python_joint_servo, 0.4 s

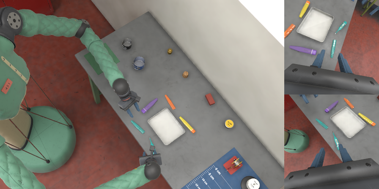R joints 49 35 -53 82 -93 79 -77, 854 -162 141, -8 56 -83, 95 30 11, 45. L joints 29 32 -47 112 -144 73 19, 735 60 128, 43 -36 -83, -58 -81 5, 43. Torso joints 893. Camera 794 -535 1949, -2 36 -93, 99 15 4
right.servo_j([0.852, 0.616, -0.924, 1.423, -1.621, 1.377, -1.350])
right.gripper.move(0.045)
left.servo_j([0.511, 0.566, -0.812, 1.960, -2.505, 1.266, 0.326])
left.gripper.move(0.043)
torso.move(0.893)

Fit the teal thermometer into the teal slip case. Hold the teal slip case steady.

right.servo_j([0.930, 0.479, -1.011, 1.129, -1.641, 1.474, -1.546])
right.gripper.move(0.041)
left.servo_j([0.548, 0.480, -0.890, 1.835, -2.564, 1.314, 0.313])
